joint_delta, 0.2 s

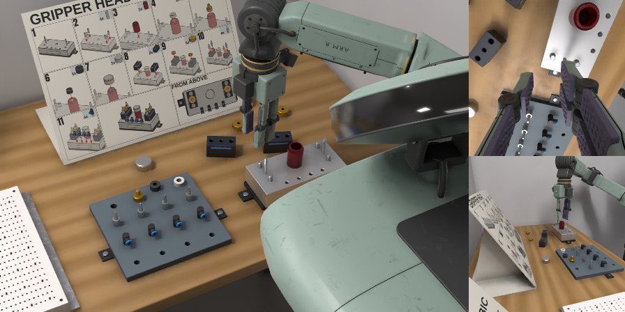R joints 70 112 -74 110 -64 96 119, 647 -73 138, 0 0 -100, -97 -26 0, 29. Torso joints 618. Base. Camera -271 483 1070, 64 -36 -68, -47 -88 3

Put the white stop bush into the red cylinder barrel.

R423490479486483492541499 B500500500
